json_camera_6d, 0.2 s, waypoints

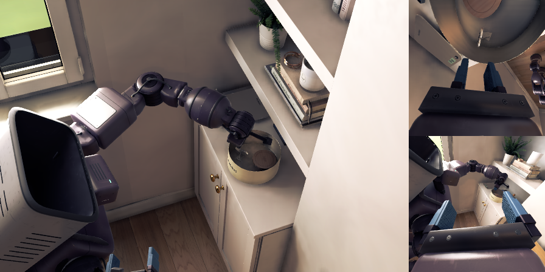R -171 297 1296, 2 -73 68, 94 -22 -27, 94. L 127 9 1941, 1 29 96, -54 81 -24, 34. Camera 2424, 1 -63 -78
{"right": {"position": [-0.171, 0.297, 1.296], "rotation": [-0.346, -0.643, -0.683, 0.938, -0.219, -0.269], "gripper": 0.094}, "left": {"position": [0.127, 0.009, 1.941], "rotation": [0.841, 0.515, -0.163, -0.540, 0.807, -0.237], "gripper": 0.034}}

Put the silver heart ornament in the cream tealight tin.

{"right": {"position": [-0.171, 0.297, 1.296], "rotation": [-0.346, -0.643, -0.683, 0.938, -0.219, -0.269], "gripper": 0.094}, "left": {"position": [0.094, 0.004, 1.920], "rotation": [0.839, 0.522, -0.156, -0.544, 0.803, -0.243], "gripper": 0.070}}
